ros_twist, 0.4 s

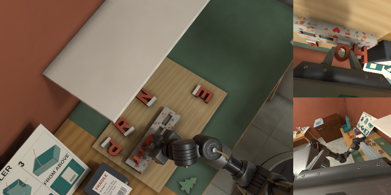R 320 7 590, 10 89 -44, 99 -14 -5, 110. L 627 323 85, 67 2 -74, -4 100 0, 43. Base. Camera 278 656 1634, 28 -28 -92, -80 -60 -6

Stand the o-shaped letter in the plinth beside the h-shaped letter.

right_twist: {linear: {x: 0.000, y: 0.000, z: 0.000}, angular: {x: 0.00, y: 0.00, z: 0.00}}
right_gripper: {position: 0.110}
left_twist: {linear: {x: 0.001, y: 0.000, z: -0.021}, angular: {x: 0.00, y: 0.00, z: 0.00}}
left_gripper: {position: 0.030}
cmd_vel: {linear: {x: 0.000, y: 0.000}, angular: {z: 0.000}}
